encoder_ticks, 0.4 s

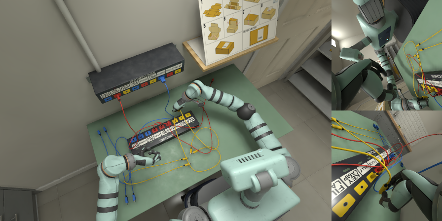R joints 104 33 -56 60 -104 85 110, 656 22 904, 14 0 -99, 0 100 0, 1, tips 13 29 91, 16 46 93, 6 38 53. L joints 106 112 -69 109 -32 87 14, 450 253 1076, 56 -66 -50, 77 64 0, 13, tips 14 -21 91, 15 -57 92, 5 -37 63. Torso joints 108. Base. Camera 244 268 1806, 43 -18 -88, -43 -90 -3
3227,2424,1409,2734,866,3010,3295,1,13,29,91,16,46,93,6,38,53,3252,3321,1261,3291,1678,3038,2208,13,14,-21,91,15,-57,92,5,-37,63,108,0,0,2048

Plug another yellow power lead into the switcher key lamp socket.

3232,2429,1409,2737,868,3017,3296,0,18,49,78,20,27,78,6,38,53,3252,3321,1261,3291,1678,3038,2209,13,14,-21,90,14,-56,92,5,-37,64,108,0,0,2048
